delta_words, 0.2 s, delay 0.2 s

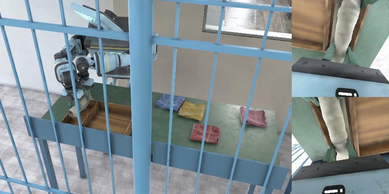R -396 1050 1384, 1 100 3, 96 0 -30, 35. L -362 1052 1495, -3 100 -9, -95 0 30, 36. Base. Camera 1170, 0 58 82, 100 0 0

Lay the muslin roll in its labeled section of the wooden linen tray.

R right 1 away 1 tipaway 0 close 10 L near 1 tipaway 0 close 9 B505485506
